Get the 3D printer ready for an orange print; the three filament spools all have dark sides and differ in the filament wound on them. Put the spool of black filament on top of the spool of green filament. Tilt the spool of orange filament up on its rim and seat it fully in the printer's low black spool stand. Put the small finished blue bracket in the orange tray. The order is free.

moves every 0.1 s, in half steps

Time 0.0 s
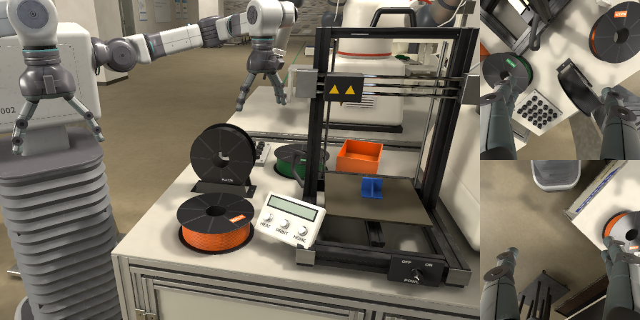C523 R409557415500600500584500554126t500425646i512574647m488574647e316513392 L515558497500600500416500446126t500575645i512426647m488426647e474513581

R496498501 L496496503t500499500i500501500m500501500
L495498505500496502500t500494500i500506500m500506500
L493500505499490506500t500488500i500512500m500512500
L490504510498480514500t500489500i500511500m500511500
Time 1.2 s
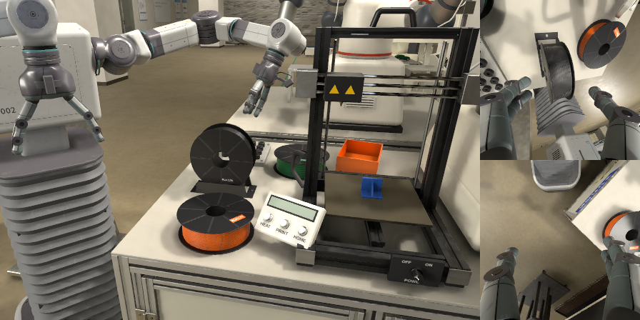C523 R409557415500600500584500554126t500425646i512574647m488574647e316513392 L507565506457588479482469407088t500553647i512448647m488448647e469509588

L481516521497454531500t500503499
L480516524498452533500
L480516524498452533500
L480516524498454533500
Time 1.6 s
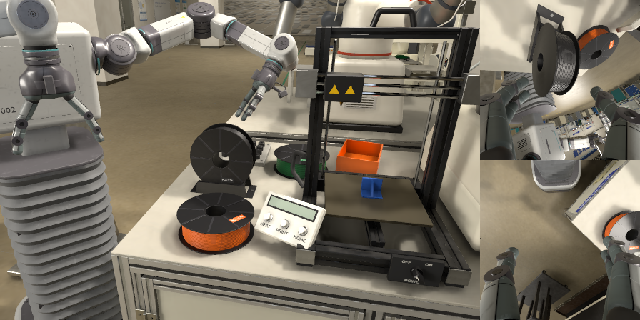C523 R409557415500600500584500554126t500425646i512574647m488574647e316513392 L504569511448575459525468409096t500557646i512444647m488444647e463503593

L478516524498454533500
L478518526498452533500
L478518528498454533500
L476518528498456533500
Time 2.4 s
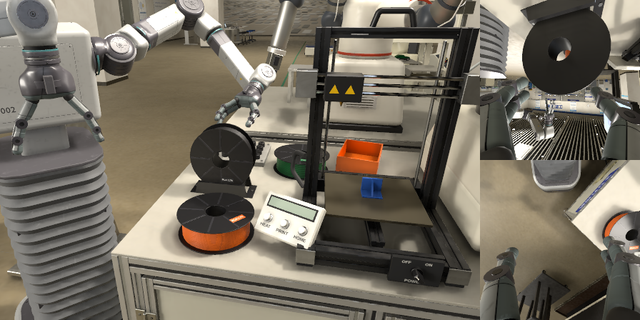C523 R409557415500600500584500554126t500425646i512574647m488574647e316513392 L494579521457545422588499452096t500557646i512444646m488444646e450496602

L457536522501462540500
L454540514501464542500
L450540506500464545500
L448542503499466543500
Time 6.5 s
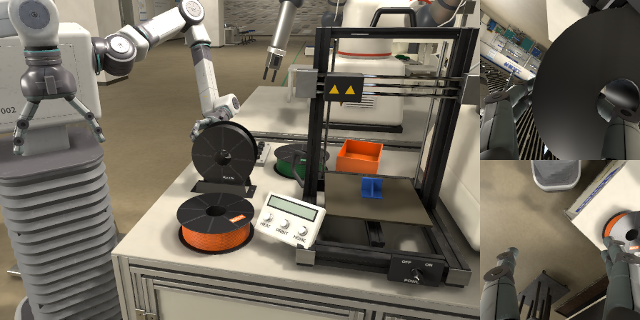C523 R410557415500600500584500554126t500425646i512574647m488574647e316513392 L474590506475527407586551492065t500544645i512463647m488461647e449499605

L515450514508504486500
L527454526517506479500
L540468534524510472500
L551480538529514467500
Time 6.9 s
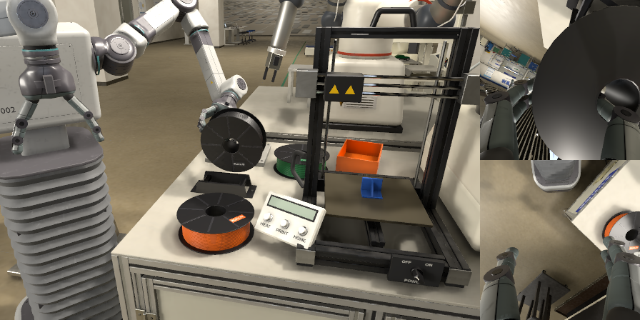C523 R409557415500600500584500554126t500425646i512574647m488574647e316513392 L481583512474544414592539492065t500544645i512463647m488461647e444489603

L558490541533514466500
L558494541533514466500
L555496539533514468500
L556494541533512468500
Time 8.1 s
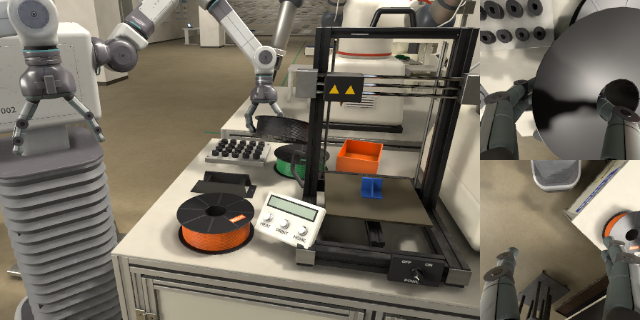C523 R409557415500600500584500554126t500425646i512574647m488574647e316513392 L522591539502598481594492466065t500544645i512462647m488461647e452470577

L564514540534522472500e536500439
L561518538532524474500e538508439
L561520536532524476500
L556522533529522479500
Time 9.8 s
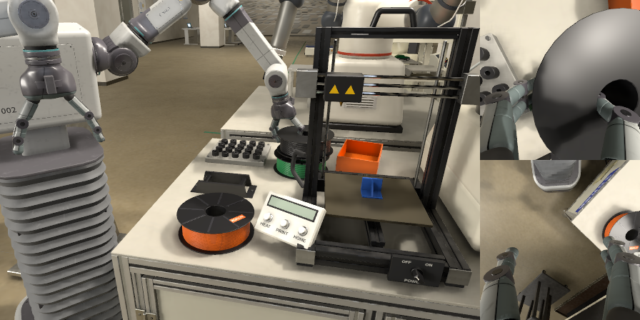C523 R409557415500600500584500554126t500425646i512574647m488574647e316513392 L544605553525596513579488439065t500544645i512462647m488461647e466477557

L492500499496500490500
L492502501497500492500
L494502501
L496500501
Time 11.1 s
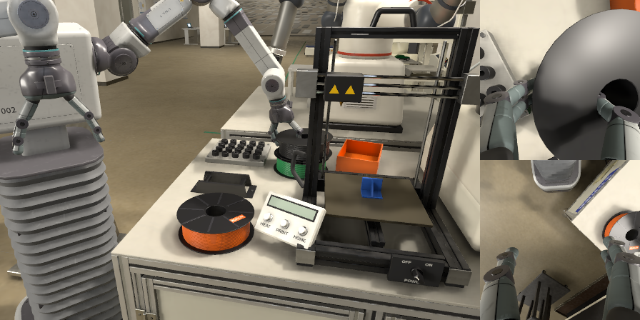C523 R409557415500600500584500554126t500425646i512574647m488574647e316513392 L544607553527595513578486440065t500544645i512463647m488461647e467478557

Lt500489499i500509499m500509499
Lt500501500i500499500m500500501
Lt500501500i500499500m500499500
Lt500501500i500498500m500499500
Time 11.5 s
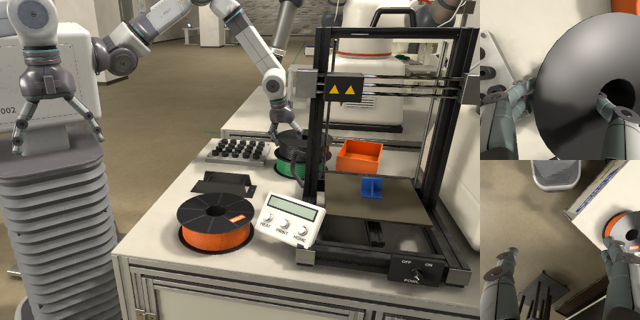C523 R409557415500600500584500554126t500425646i512574647m488574647e316513392 L544607553527595513578486440070t500547645i512461647m488459647e468478557

Lt500501500i500498500m500499500
Lt500503500i500496500m500496500
Lt500505500i500492500m500493500
hold
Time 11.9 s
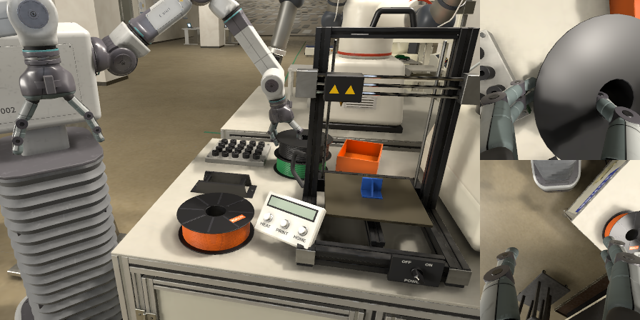C523 R409557415500600500584500554126t500425646i512574647m488574647e316513392 L544607553528595513578485440077t500550645i512456647m488455647e467478557

Lt500501500i500496500m500497500
Lt500499500i500497500m500498500
L498488500t500504500i500493500m500494500
L498480500t500504500
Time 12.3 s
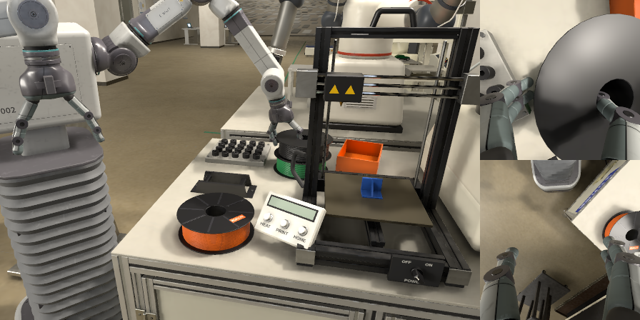C523 R409557415500600500584500554126t500425646i512574647m488574647e316513392 L544607553528595512578485440084t500552645i512450647m488450647e467478557

L496462501
L496448501
L498438500
L496440501
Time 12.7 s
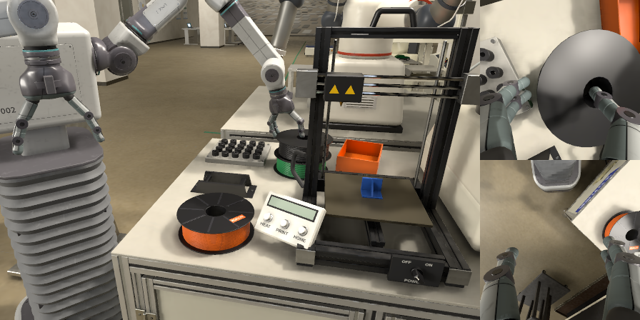C523 R409557415500600500584500554126t500425646i512574647m488574647e316513392 L544597553528595512578485440092t500555645i512446647m488446647e462473558

L496452501
L498470500
L498482502
L498492502
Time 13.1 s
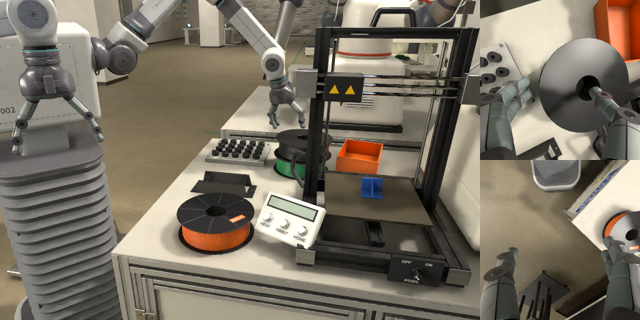C523 R409557415500600500584500554126t500425646i512574647m488574647e316513392 L544591553528595512578485440092t500555645i512446647m488446647e459469559

L498496500
hold
hold
R496498501
R496502501e508516499 L496494501
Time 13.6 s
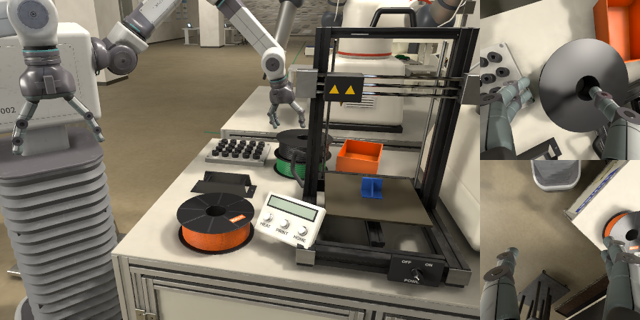C523 R409557415500600500584500554126t500425646i512574647m488574647e316513392 L544590553528595512578485440092t500555645i512446647m488446647e459469559

R498508500e511534496
R498512500e511538494 Le497508492
R498514500e509536494 Le495510493
R496518501e509538492 Le493514495
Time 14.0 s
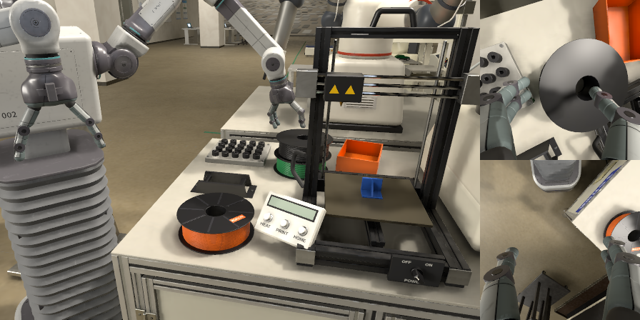C523 R409561415500600500584500554126t500425646i512574647m488574647e318520390 L544590553528595513578485440092t500555645i512446647m488446647e458470558

R496522501e511544492 Le491516497
R496524501500500500500e513548492 Le489518498
R496526501e513548492 Le487518496
R498530500e512552490 Le487522494
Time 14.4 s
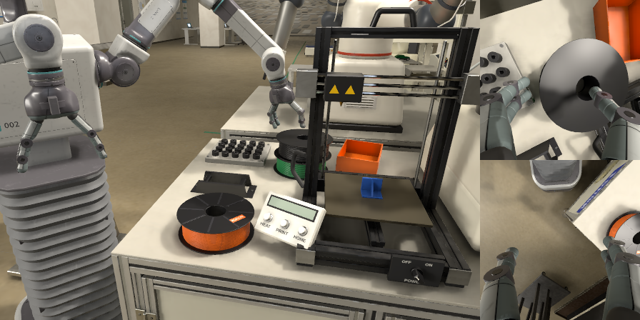C523 R409567415500600500584500554126t500425646i512574647m488574647e319530388 L544590553528595512578485440092t500555645i512446647m488446647e455474558

R498534500e514556487 L498492500e485524496
R498534500e514558487 Le484532511
R496536501e516560487 Le482540525
R496538503e516564485 Le481546534
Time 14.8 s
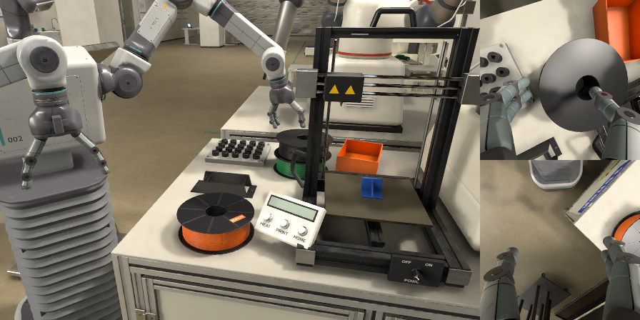C523 R409576415500600500584500554126t500425646i512574647m488574647e321543385 L544590553528595512578485440092t500555645i512446647m488446647e450480561

R498538502e516562485 Le481550534
R496542501e516564485 Le483554533
R496542501e516564485 Le485558533
R498540500e518562485 Le487560533
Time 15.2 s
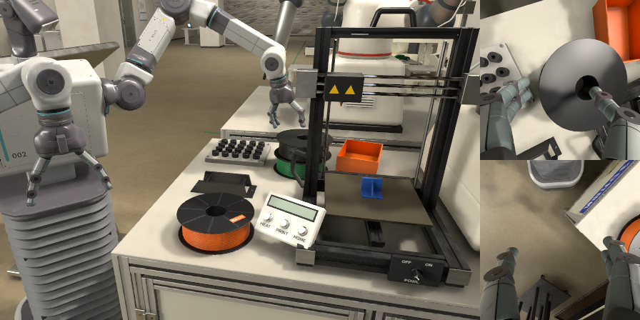C523 R409586415500600500584500554126t500425646i512574647m488574647e324557382 L544590553528595512578485440092t500555645i512446647m488446647e445491569

R498542500e518564485 Le489564530
R496542503e518564485 Le490566526
R496540501e518560485 Le492566522
R496540501e518560485 Le493568519
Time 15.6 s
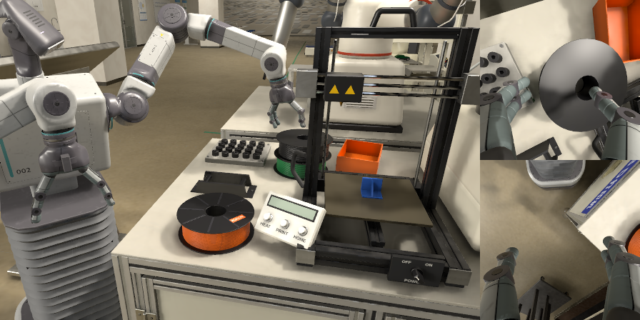C523 R409596415500600500584500554126t500425646i512574647m488574647e327571378 L544590553528595512578485440092t500555645i512446647m488446647e441506575

R498536500e520560484 Le494568515
R498534500e520558484 Le497568509
R496532503e519554482 L496498503e499566504
R496530503e519546482 Le500564500
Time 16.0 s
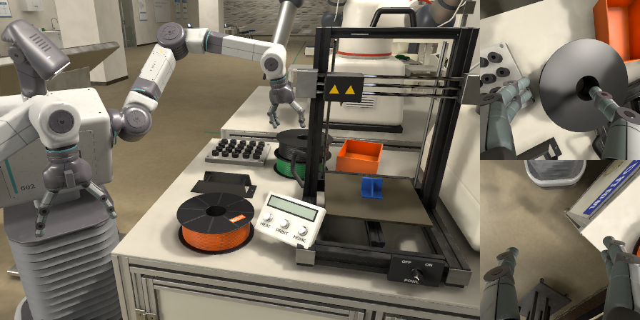C523 R409605415500600500584500554126t500425646i512574647m488574647e331584374 L544590553528595512578485440092t500555645i512446647m488446647e439521578

R496526501e517538483 Le501560496
R496524501e515534483 Le503556493
R498520500e512528488 L498496500e505544495
R496516503e509522490 Le509534494
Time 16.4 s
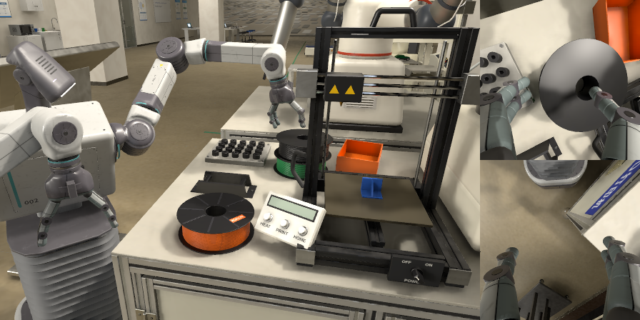C523 R409610415500600500584500554126t500425646i512574647m488574647e334591370 L544590553528595512578485440092t500555645i512446647m488446647e438533578

R496514503e507518493 Le509528494
R496512503e505516493 Le509522494
Re505512495 L498500498
R498502500
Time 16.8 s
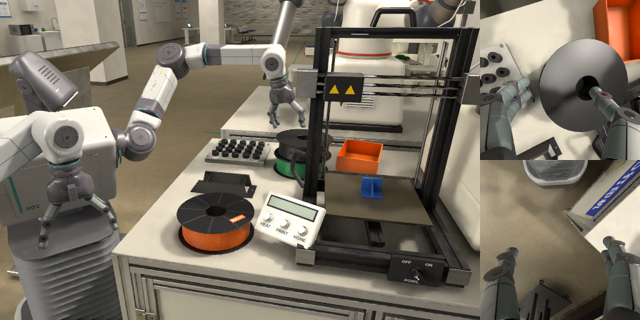C523 R409612415500600500584500554126t500425646i512574647m488574647e335594369 L544590553528595512578485440092t500555645i512446647m488446647e438538578

hold
hold
R496500501
hold
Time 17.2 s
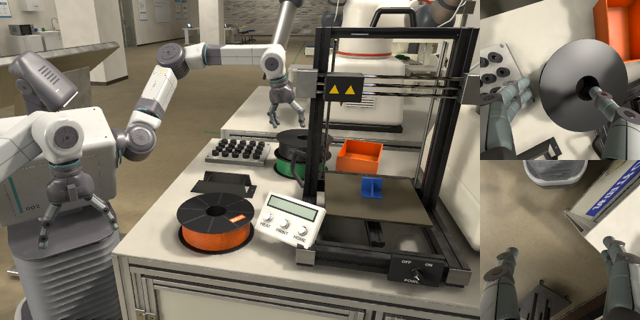C523 R409612415500600500584500554126t500425646i512574647m488574647e335594369 L544590553528595512578485440092t500555645i512446647m488446647e438538578

R498500500
L497498496t500494500i500503500m500502500e510506498
L494494487502502500500t500488500i500509500m500508500e515512504
L491492469504504499500t500487500i500512500m500511500e519518507
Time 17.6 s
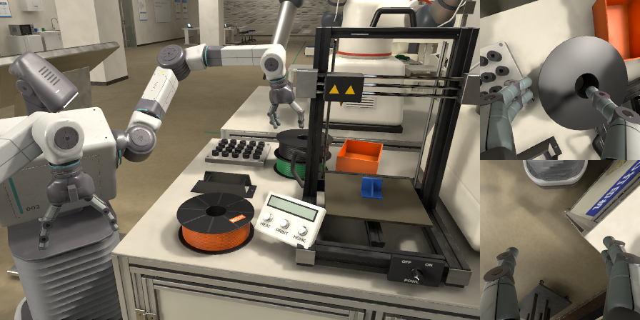C523 R409612415500600500584500554126t500425646i512574647m488574647e335594369 L543590551528595513578485439079t500547646i512451647m488451647e438540578

L486486440508508497500t500492500i500512500m500511500e530524509
L480484416510510496500t500496500i500512500m500512500e544530507
L475482401511512494500t500497500i500512500m500512500e558538504
L471482391513514492500t500496500i500512500m500512500e561526490
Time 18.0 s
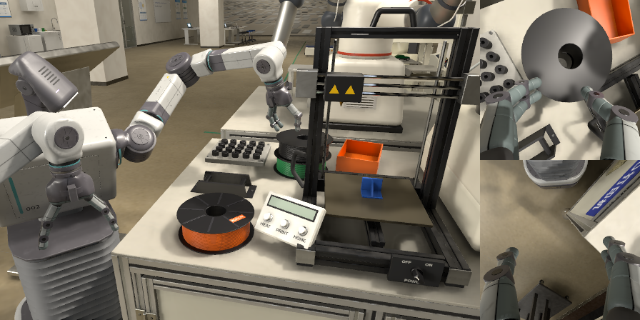C523 R409612415500600500584500554126t500425646i512574647m488574647e335594369 L540587535532593517573487433061t500541646i512464647m488463647e446546581

L467484388513514492500t500491500i500512500m500512500e556508474
L465488388512514490500t500488500i500511500m500511500e555500464
L464490386514514485500t500488500i500505500m500506500e549486453
L465494388514514485500t500498500m500502500e539470443
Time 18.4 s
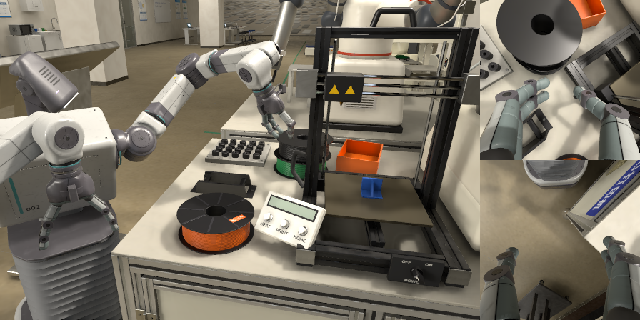C523 R409612415500600500584500554126t500425646i512574647m488574647e335594369 L533585507544587524563489423035t500528646i512476647m488476647e456546574

L465498388511516484500t500492498i500508498m500508498e531460434
L469500388511516484500t500497500i500502500m500502500
L475504389511516482500t500494499i500504499m500505499e543472420
L482508385511518480500t500486496i500510497m500510497e545478409
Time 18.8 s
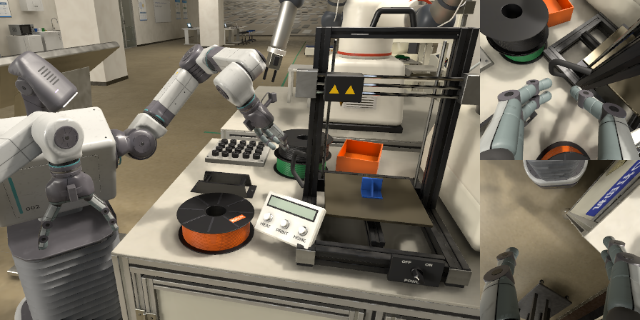C523 R409612415500600500584500554126t500425646i512574647m488574647e335594369 L527585481557578526552490415025t500523645i512481646m488481646e463538559

L495510389511516480500t500498500i500501500m500501500e545484405
L508510391511516480500t500503501i500495501m500495501e550496398
L526514394510516478500i500493502m500493502e547502395
L543514405510516476500t500503501e544512401
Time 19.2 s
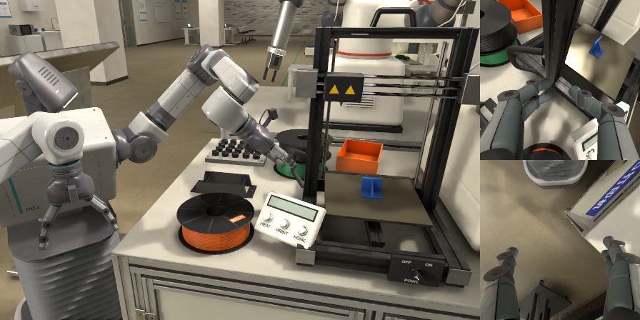C523 R409612415500600500584500554126t500425646i512574647m488574647e336594369 L532589457572565525540491409026t500523645i512479646m488479646e472536538

L561514420512514474500e544524411
L581516437514514473500e543534422
L595518463516512475500e534534439
L600516489516510475500e532538460
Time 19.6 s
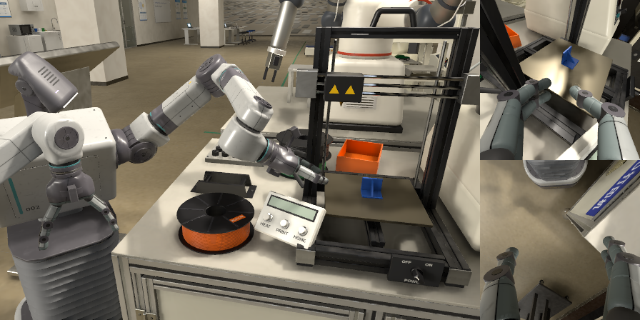C523 R409612415500600500584500554126t500425646i512574647m488574647e336594369 L551593445584548524530495405028t500523645i512479647m488478647e481542523

L593512510514506475500e529538481
L582508527513504480500e522528488
L556504529510502486500
L530500521507502491500
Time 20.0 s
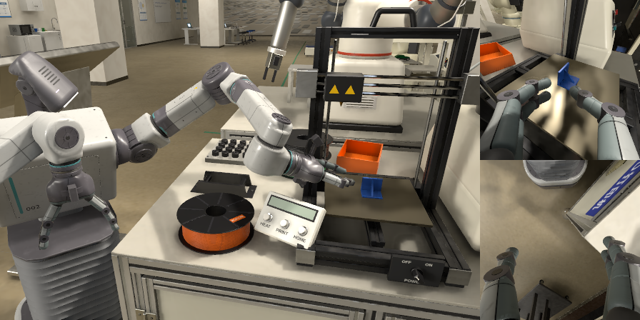C523 R409612415500600500584500554126t500425646i512574647m488574647e335594369 L566595450590535526528499404028t500523645i512479647m488478647e485547522

L512498512
hold
L498496502
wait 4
L496494503
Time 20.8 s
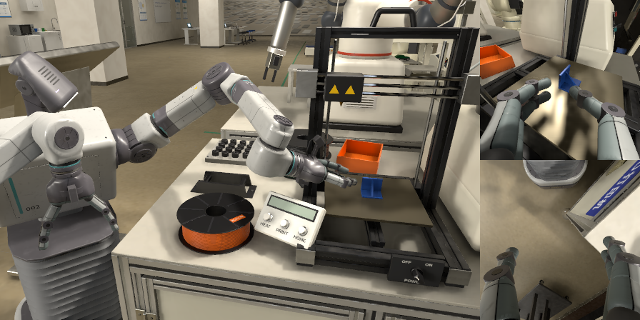C523 R409612415500600500584500554126t500425646i512574647m488574647e335594369 L568595451590534525527500404028t500523645i512479647m488478647e485547522

hold
hold
hold
L500498500
L506500499
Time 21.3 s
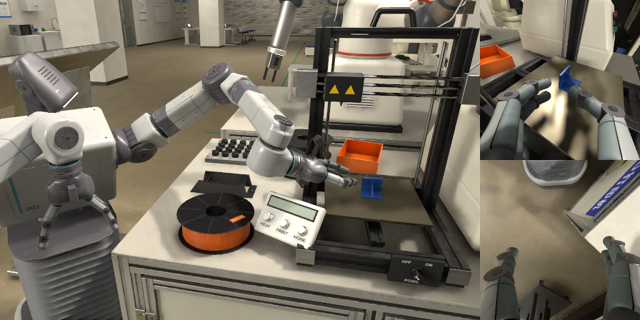C523 R409612415500600500584500554126t500425646i512574647m488574647e335594369 L568595451590534525527500404028t500523645i512479647m488478647e485548522

L516504499500498500500
L525506502
L533508504
L536510510t500498500i500503500m500503500
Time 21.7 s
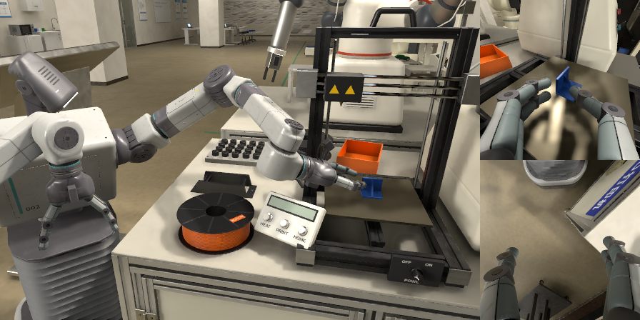C523 R409612415500600500584500554126t500425646i512574647m488574647e335594369 L574598451590534526528500404028t500523645i512479647m488478647e486549520

L535510512t500496500i500505500m500505500
L528508511t500496500i500505500m500505500
L517502507t500496500i500504500m500504500
L509500505t500499500i500501500
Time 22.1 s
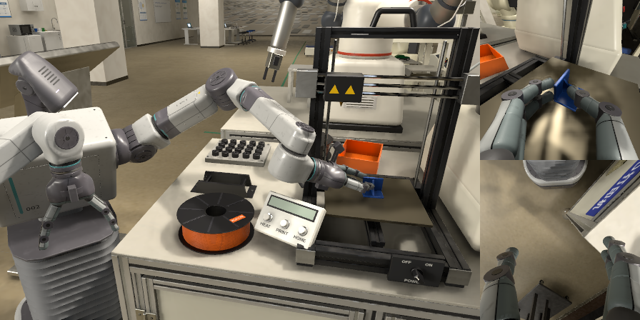C523 R409612415500600500584500554126t500425646i512574647m488574647e335594369 L581600453590534526528500404019t500519645i512484647m488483647e488551520

L503498504t500495498i500504498m500504498
Lt500494498m500505498
Li500504499
Li500502500
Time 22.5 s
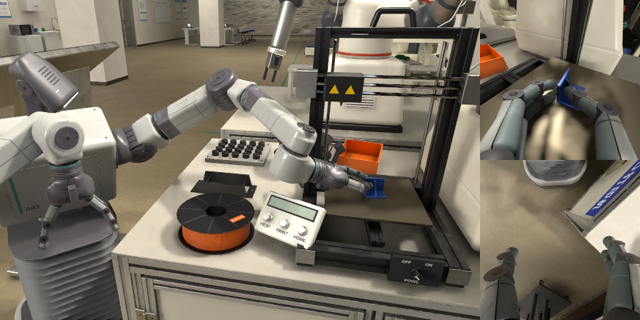C523 R409612415500600500584500554126t500425646i512574647m488574647e335594369 L581601453590534526528500404010t500514644i512487645m488487645e488552520

Lt500500502i500501502m500502502
Lt500499502i500502501m500502501
Li500503501m500503501
Lt500496500i500504500m500505500
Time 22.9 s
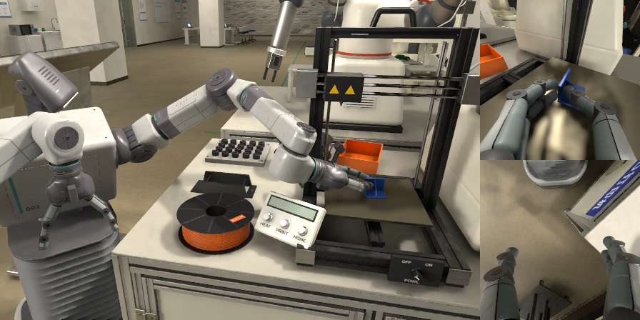C523 R409612415500600500584500554126t500425646i512574647m488574647e335594369 L581600453590534526528500404006t500513645i512490647m488489647e488552520

Lt500495500i500505500m500505500
Lt500495500i500505500m500505500
Lt500499500i500501500m500501500
Lt500495497i500503498m500504498
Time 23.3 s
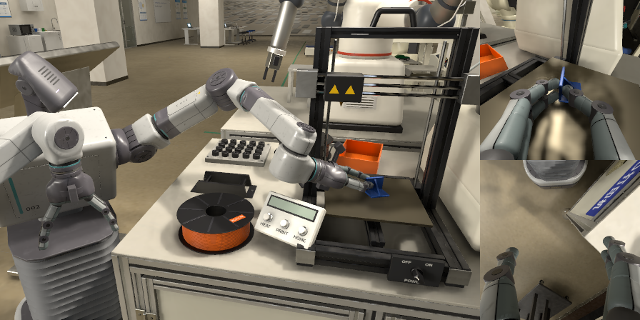C523 R409612415500600500584500554126t500425646i512574647m488574647e335594369 L581600453590534526528500404003t500511646i512492647m488491647e488551520

Lt500490495i500507496m500508496
Lt500487493i500509495m500510495
Lt500488494i500509496
Lt500488494
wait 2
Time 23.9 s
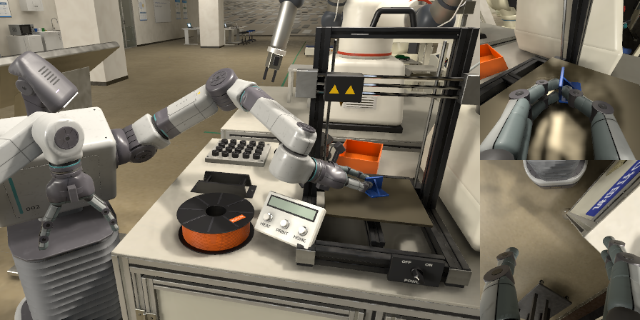C523 R409612415500600500584500554126t500425646i512574647m488574647e335594369 L581600453590534526528500404000t500510645i512493646m488493646e488551520

L492488499
L483482497
L466472492
L447464487498500500500
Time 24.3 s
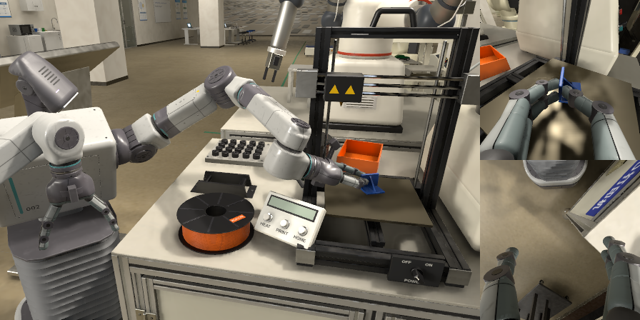C523 R409612415500600500584500554126t500425646i512574647m488574647e335594369 L576597451590534526528500404000t500510645i512493646m488493646e487550520

L426464482496500503500e490486500
L405468480497500505500
L391472482495502507500
L385472489493502509500
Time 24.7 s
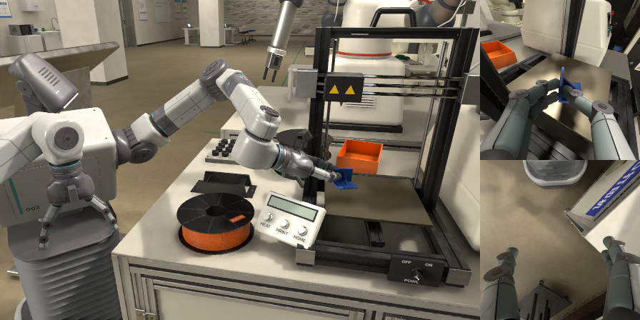C523 R409612415500600500584500554126t500425646i512574647m488574647e336594369 L555591447589539524527497404000t500510645i512493646m488493646e483545523

L381472506493500509500
L384472520491498510500e488488526
L390472535491496510500e490494536
L401474551492494512500e491498544
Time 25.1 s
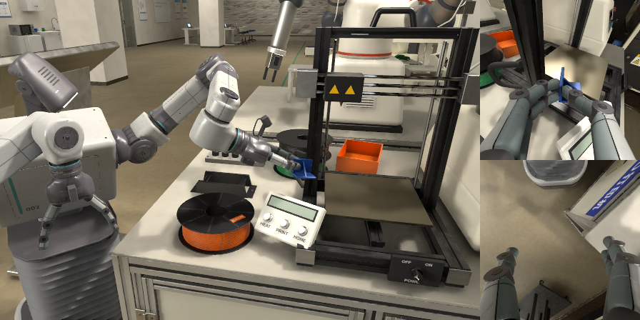C523 R409612415500600500584500554126t500425646i512574647m488574647e336594369 L531586452586546522528493404000t500510645i512493646m488493646e480542532

L414472569492490512500e483496556
L429470585490486512500e462482565
L458474598490484512500e445476572
L486472606490482512500e442484579
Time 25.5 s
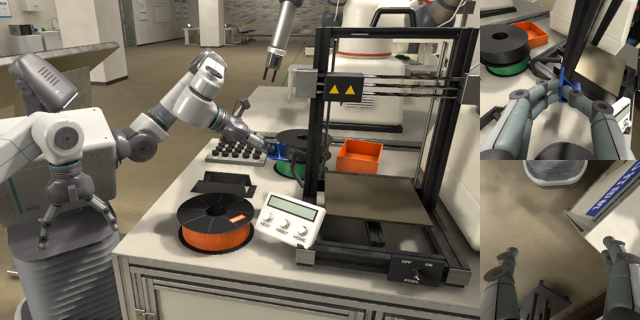C523 R409612415500600500584500554126t500425646i512574647m488574647e336594369 L518580471579555526538489408000t500510645i512493646m488493646e472539548

L513474611490480512500e455506581
L535480608490480512500e465516569
L556484600490480514500e471516554
L569484596490480512500e483522543
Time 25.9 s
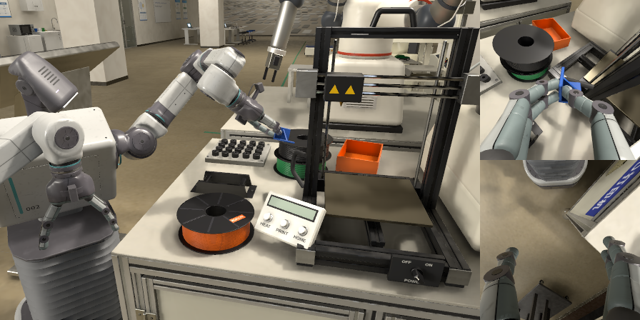C523 R409612415500600500584500554126t500425646i512574647m488574647e335594369 L528577495569565532552486416000t500510645i512493646m488493646e462543566

L578490586491482510500
L585494583491484510500
L590498576491486508500
L595502571493486507500
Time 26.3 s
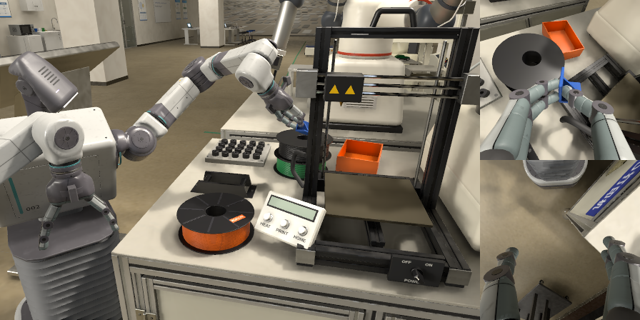C523 R409612415500600500584500554126t500425646i512574647m488574647e335594369 L544577511561571534561484423000t500510645i512493646m488493646e462549572

L596508565495486507500
L600512560497486507500
L601518554499484506500
L602522550503482506500
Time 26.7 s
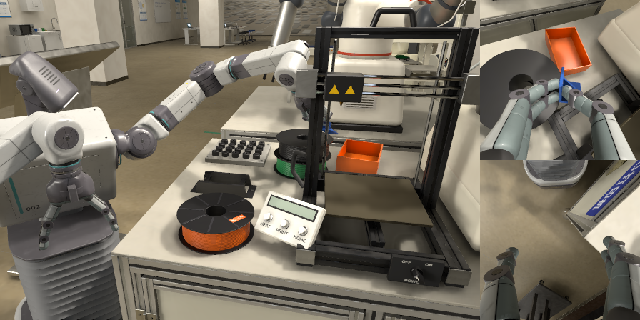C523 R409612415500600500584500554126t500425646i512574647m488574647e335594369 L569581526551576540572487432000t500510645i512493646m488493646e469552567

L599532544507482503500
L592538539509482503500
L581540533511482502500
L569542527512484500500
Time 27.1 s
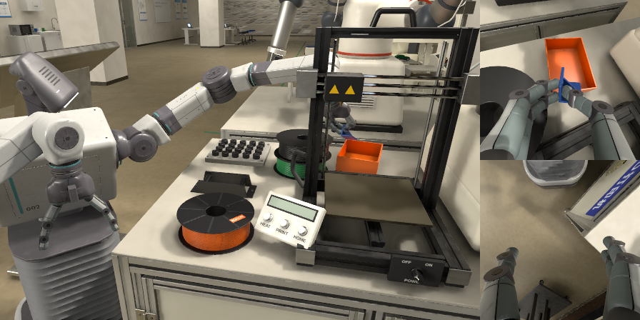C523 R409612415500600500584500554126t500425646i512574647m488574647e335594369 L589590534542575552581494442000t500510645i512493646m488493646e481554553

L563544524514486498500
L556544521512486498500
L550544518512488498500
L543542517512490498500
